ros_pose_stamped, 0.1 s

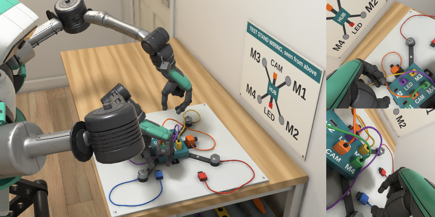R 477 -114 53, -5 -35 -93, 99 -13 0, 16, tips 15 25 124, 15 69 125, 6 44 74, -10 40 66, -22 40 59. L 565 39 130, -26 9 -96, -95 12 27, 26, tips 15 -26 125, 24 -67 126, 6 -67 125, -10 -41 65, -21 -39 59. Base. Camera 211 -981 779, 26 82 -52, 95 -31 0
right_pose: {position: {x: 0.4775, y: -0.1135, z: 0.0534}, orientation: {x: 0.739, y: 0.649, z: -0.136, w: 0.120}}
right_gripper: {position: 0.0163}
right_thumb: {thumb_x: 0.0150, thumb_y: 0.0249, thumb_z: 0.1241}
right_index: {index_x: 0.0154, index_y: 0.0689, index_z: 0.1251}
right_middle: {middle_x: 0.0065, middle_y: 0.0435, middle_z: 0.0739}
right_ring: {ring_x: -0.0099, ring_y: 0.0401, ring_z: 0.0661}
right_little: {little_x: -0.0215, little_y: 0.0396, little_z: 0.0593}
left_pose: {position: {x: 0.5649, y: 0.0385, z: 0.1296}, orientation: {x: 0.650, y: -0.747, z: -0.122, w: 0.068}}
left_gripper: {position: 0.0259}
left_thumb: {thumb_x: 0.0149, thumb_y: -0.0264, thumb_z: 0.1248}
left_index: {index_x: 0.0240, index_y: -0.0672, index_z: 0.1258}
left_middle: {middle_x: 0.0063, middle_y: -0.0673, middle_z: 0.1254}
left_ring: {ring_x: -0.0096, ring_y: -0.0407, ring_z: 0.0654}
left_little: {little_x: -0.0214, little_y: -0.0387, little_z: 0.0594}
base: {forward: 0.0000, left: 0.0000, turn_left: 0.000}

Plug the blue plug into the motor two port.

right_pose: {position: {x: 0.4777, y: -0.1040, z: 0.0370}, orientation: {x: 0.739, y: 0.650, z: -0.134, w: 0.119}}
right_thumb: {thumb_x: 0.0143, thumb_y: 0.0249, thumb_z: 0.1241}
right_index: {index_x: 0.0146, index_y: 0.0679, index_z: 0.1251}
right_middle: {middle_x: 0.0064, middle_y: 0.0436, middle_z: 0.0742}
right_ring: {ring_x: -0.0099, ring_y: 0.0400, ring_z: 0.0657}
right_little: {little_x: -0.0209, little_y: 0.0396, little_z: 0.0587}
left_pose: {position: {x: 0.5672, y: 0.0420, z: 0.1500}, orientation: {x: 0.618, y: -0.758, z: -0.177, w: 0.111}}
left_gripper: {position: 0.0255}
left_thumb: {thumb_x: 0.0148, thumb_y: -0.0266, thumb_z: 0.1248}
left_index: {index_x: 0.0240, index_y: -0.0670, index_z: 0.1257}
left_middle: {middle_x: 0.0066, middle_y: -0.0673, middle_z: 0.1256}
left_ring: {ring_x: -0.0096, ring_y: -0.0409, ring_z: 0.0649}
left_little: {little_x: -0.0208, little_y: -0.0395, little_z: 0.0590}
base: {forward: -0.0001, left: -0.0001, turn_left: 0.000}
